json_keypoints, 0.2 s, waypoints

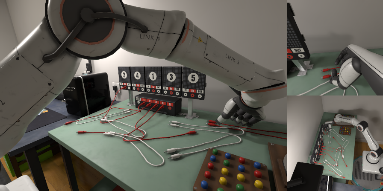R 761 -330 807, 22 51 -83, 92 -39 1, 8, tips 24 46 155, 25 88 157, 9 62 105, -14 57 94, -30 55 84. Base. Camera 125 -385 1097, 77 58 -28, 59 -81 -6
{"arm": {"points": [734.5, -391.0, 906.4, 748.6, -324.4, 806.7, 774.1, -335.3, 806.8], "thumb": [23.9, 45.8, 154.7], "index": [24.8, 87.9, 156.9], "middle": [9.1, 61.7, 105.5], "ring": [-14.0, 57.1, 93.7], "little": [-30.1, 55.5, 84.4]}, "base": [0.0, 0.0, 0.000]}

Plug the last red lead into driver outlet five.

{"arm": {"points": [739.6, -381.1, 906.4, 753.5, -314.4, 806.7, 779.4, -325.5, 806.8], "index": [24.8, 87.5, 156.7], "middle": [8.8, 61.4, 105.3], "ring": [-14.1, 57.2, 93.3], "little": [-30.3, 55.6, 83.9]}, "base": [-0.2, 0.2, 0.001]}
